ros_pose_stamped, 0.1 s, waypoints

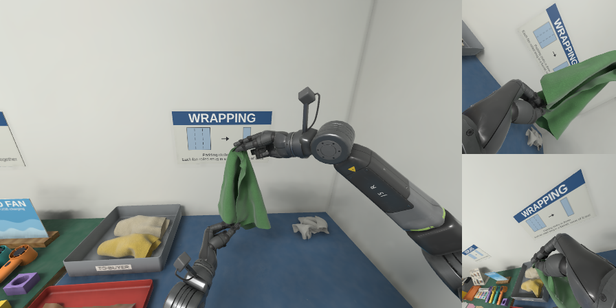R 542 -53 1306, 13 94 -31, 99 -13 0, 0, tips 11 47 123, 24 50 126, 6 60 124, -10 43 56, -22 41 51. L 517 -43 1061, 44 -88 17, -89 -45 0, 0, tips 16 -44 124, 24 -49 125, 6 -45 124, -10 -43 56, -22 -42 51. Base. Head -3 16. Camera 105 -6 1432, 95 -5 -31, -5 -100 0
right_pose: {position: {x: 0.5422, y: -0.0528, z: 1.3064}, orientation: {x: -0.609, y: -0.532, z: -0.443, w: 0.388}}
right_gripper: {position: 0.0000}
right_thumb: {thumb_x: 0.0112, thumb_y: 0.0471, thumb_z: 0.1235}
right_index: {index_x: 0.0243, index_y: 0.0501, index_z: 0.1257}
right_middle: {middle_x: 0.0056, middle_y: 0.0602, middle_z: 0.1238}
right_ring: {ring_x: -0.0096, ring_y: 0.0429, ring_z: 0.0559}
right_little: {little_x: -0.0216, little_y: 0.0415, little_z: 0.0513}
left_pose: {position: {x: 0.5171, y: -0.0426, z: 1.0607}, orientation: {x: 0.546, y: -0.339, z: 0.652, w: 0.402}}
left_gripper: {position: 0.0000}
left_thumb: {thumb_x: 0.0161, thumb_y: -0.0436, thumb_z: 0.1242}
left_index: {index_x: 0.0243, index_y: -0.0492, index_z: 0.1253}
left_middle: {middle_x: 0.0058, middle_y: -0.0446, middle_z: 0.1237}
left_ring: {ring_x: -0.0101, ring_y: -0.0434, ring_z: 0.0557}
left_little: {little_x: -0.0219, little_y: -0.0418, little_z: 0.0510}
base: {forward: 0.0000, left: 0.0000, turn_left: 0.000}
head: {pan: -0.052, tilt: 0.280}

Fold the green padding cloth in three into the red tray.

right_pose: {position: {x: 0.5421, y: -0.0521, z: 1.3069}, orientation: {x: -0.610, y: -0.532, z: -0.441, w: 0.387}}
right_thumb: {thumb_x: 0.0201, thumb_y: 0.0829, thumb_z: 0.1025}
right_index: {index_x: 0.0168, index_y: 0.0295, index_z: 0.1154}
right_middle: {middle_x: 0.0054, middle_y: 0.0447, middle_z: 0.1163}
right_ring: {ring_x: -0.0097, ring_y: 0.0431, ring_z: 0.0557}
right_little: {little_x: -0.0213, little_y: 0.0415, little_z: 0.0513}
left_pose: {position: {x: 0.5147, y: -0.0394, z: 1.0618}, orientation: {x: 0.544, y: -0.343, z: 0.648, w: 0.408}}
left_thumb: {thumb_x: 0.0203, thumb_y: -0.0813, thumb_z: 0.1018}
left_index: {index_x: 0.0173, index_y: -0.0303, index_z: 0.1158}
left_middle: {middle_x: 0.0039, middle_y: -0.0291, middle_z: 0.1129}
left_ring: {ring_x: -0.0100, ring_y: -0.0429, ring_z: 0.0558}
left_little: {little_x: -0.0210, little_y: -0.0406, little_z: 0.0514}
base: {forward: -0.0003, left: 0.0000, turn_left: 0.000}
head: {pan: -0.060, tilt: 0.280}
